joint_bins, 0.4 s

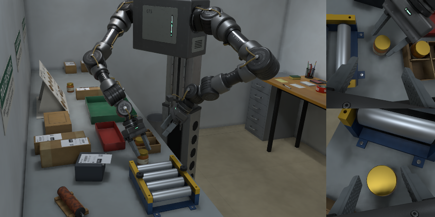R joints 54 -3 -104 64 -31 -10 -124, 428 161 869, 1 57 -82, 100 -1 0, 66. L joints 58 62 -115 128 -4 -37 -115, 368 232 975, 40 -44 -81, -74 -67 0, 74. Torso joints 946. Base. Camera 1436 1001 1570, -75 -55 -35, -60 80 4

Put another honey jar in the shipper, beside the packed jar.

128 127 128 127 128 128 128 85 128 128 128 128 128 129 128 171 128 128 128 128
